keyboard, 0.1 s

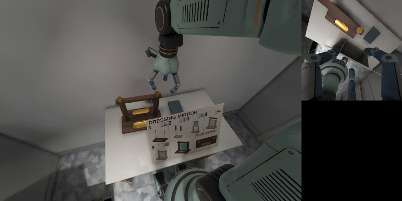R 57 358 356, 0 100 0, 95 0 30, 70, tips 0 -43 146, 37 21 146, -37 21 146. Base. Camera 758, 0 80 60, 100 0 0

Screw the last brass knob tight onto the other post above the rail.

esc
